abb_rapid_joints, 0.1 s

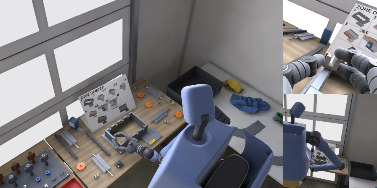R joints 20 43 -89 114 69 -19 95, 637 -120 89, 98 20 -7, 21 -92 32, 17, tips 0 -21 176, 15 17 177, -15 20 178. Torso joints 903. Base. Camera -164 689 1736, 42 -55 -72, -76 -64 5
MoveAbsJ [20.2,42.7,-88.6,113.7,69.2,-18.9,95.2], vmax, fine, tool0;
g_MoveTo 16.7;
Set_thumb [0.0,-20.5,176.1];
Set_index [15.2,17.1,176.8];
Set_middle [-15.2,20.2,178.2];
Set_torso [903.1];
Set_base [0.0,0.0,0.0];

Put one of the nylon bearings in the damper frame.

MoveAbsJ [20.2,42.7,-88.6,113.6,69.1,-18.9,95.3], vmax, fine, tool0;
g_MoveTo 26.9;
Set_thumb [0.0,-26.6,175.6];
Set_index [15.2,25.2,177.3];
Set_middle [-15.2,26.7,177.7];
Set_base [0.0,0.1,0.0];
